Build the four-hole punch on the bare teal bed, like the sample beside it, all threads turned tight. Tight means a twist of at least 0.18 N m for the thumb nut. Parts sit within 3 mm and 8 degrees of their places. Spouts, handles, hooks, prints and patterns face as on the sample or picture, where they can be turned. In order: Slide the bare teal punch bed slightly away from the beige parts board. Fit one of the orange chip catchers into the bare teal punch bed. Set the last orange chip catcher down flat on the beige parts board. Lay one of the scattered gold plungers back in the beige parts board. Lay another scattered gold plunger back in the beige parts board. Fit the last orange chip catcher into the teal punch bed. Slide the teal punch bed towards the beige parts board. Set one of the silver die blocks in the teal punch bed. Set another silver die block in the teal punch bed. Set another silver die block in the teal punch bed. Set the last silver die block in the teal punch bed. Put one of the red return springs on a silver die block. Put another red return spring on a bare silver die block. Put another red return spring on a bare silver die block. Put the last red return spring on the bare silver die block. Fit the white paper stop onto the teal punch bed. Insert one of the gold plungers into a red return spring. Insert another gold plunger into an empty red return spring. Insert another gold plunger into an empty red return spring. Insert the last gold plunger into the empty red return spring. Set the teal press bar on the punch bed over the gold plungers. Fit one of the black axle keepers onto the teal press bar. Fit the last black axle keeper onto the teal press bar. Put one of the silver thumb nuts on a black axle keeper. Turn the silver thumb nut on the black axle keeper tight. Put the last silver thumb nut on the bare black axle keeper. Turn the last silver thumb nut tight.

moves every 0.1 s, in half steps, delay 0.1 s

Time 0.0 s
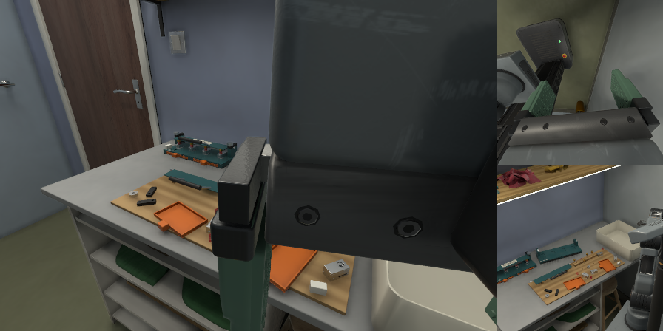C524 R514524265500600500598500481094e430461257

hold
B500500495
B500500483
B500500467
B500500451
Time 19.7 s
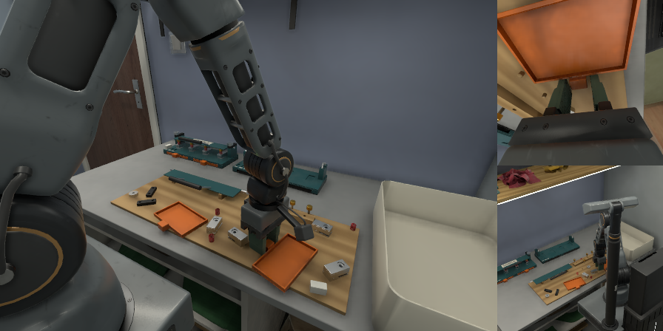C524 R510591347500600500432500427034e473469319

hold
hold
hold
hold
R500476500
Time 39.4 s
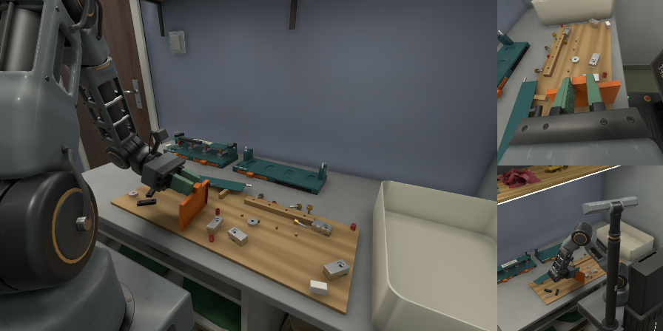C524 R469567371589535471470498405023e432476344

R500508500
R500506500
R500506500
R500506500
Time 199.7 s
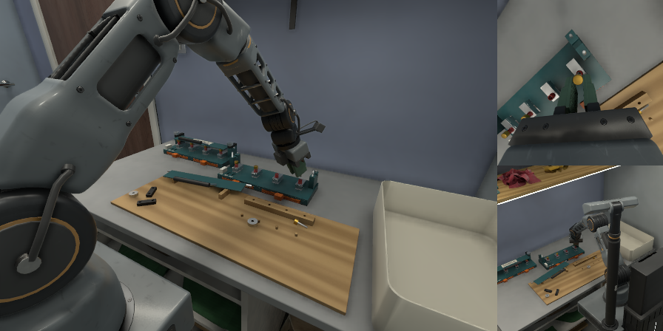C524 R540574405542588523548500412014e476481339

R501502498501500498500
hold
hold
hold
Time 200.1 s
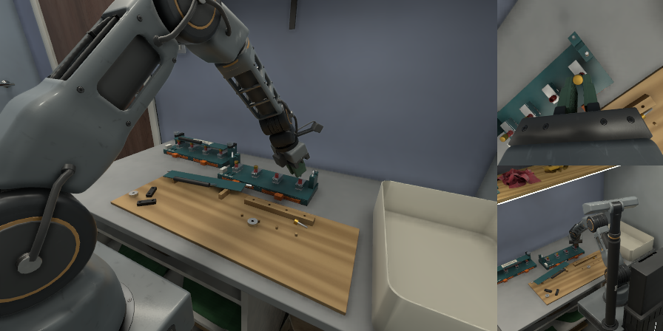C524 R541574405544587524549500413014e475481339

hold
R500504500
R500508500
R500510500
R498508499
R498510499
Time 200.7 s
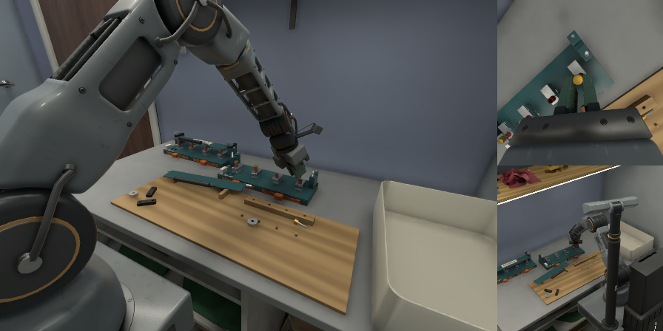C524 R541575405544587524549500413014e476482340

R500512500
R502514501
R500514500
R500514500
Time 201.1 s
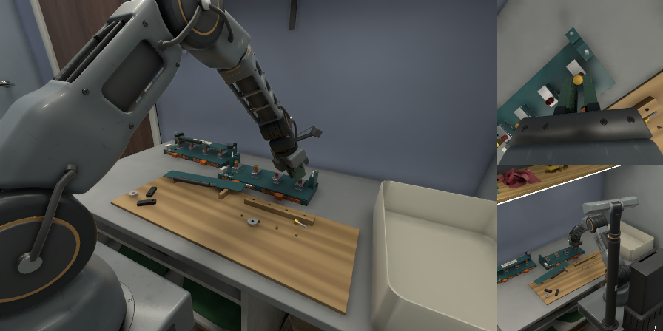C524 R540578405544587524549500413014e476483340

R500514500
R500512500
R500512500
R500514500
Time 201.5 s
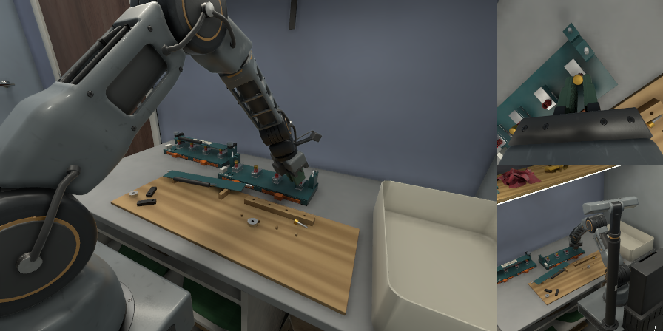C524 R541581405544586524548500413014e477484341

R500514500
R500508500
hold
hold
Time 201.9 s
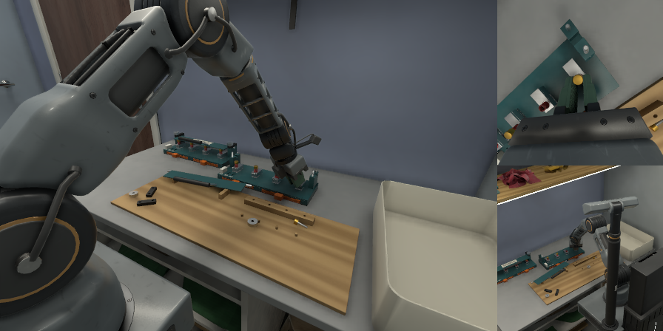C524 R541583405544586524549500413014e478485342

R500500500500500500500
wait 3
R500500500500500500510
R500500500500500500507
hold
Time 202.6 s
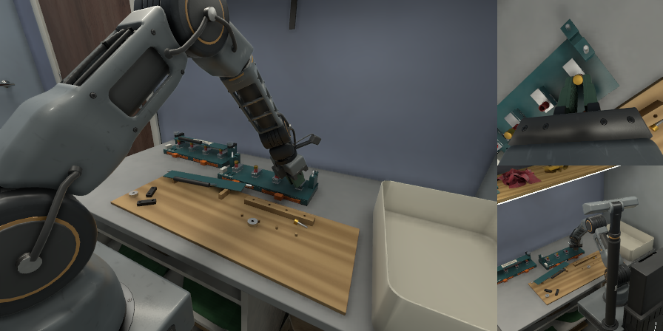C524 R541583405544586524549500413014e478485342

hold
hold
hold
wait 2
R500480500
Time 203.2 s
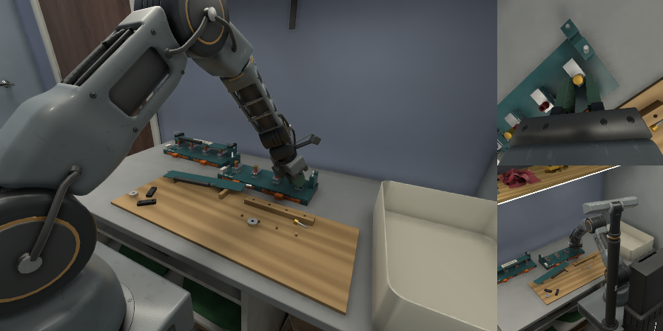C524 R541583405544586524549500413021e478485342

R500456497
R499434489
R496426476498498503528
R491446447493490512500
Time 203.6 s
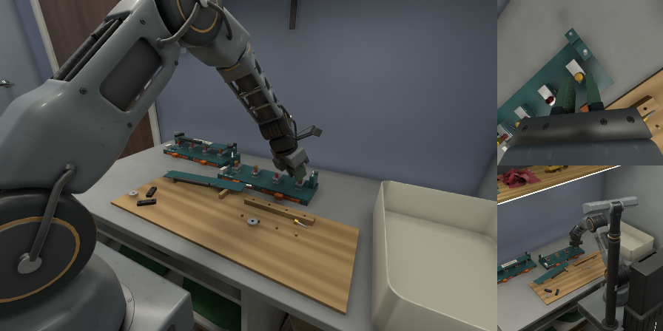C524 R540575404544586525549500413021e475481339

R486480420488480519500
R486500408485474522500
R486510405483474522500
R484514404480474522500
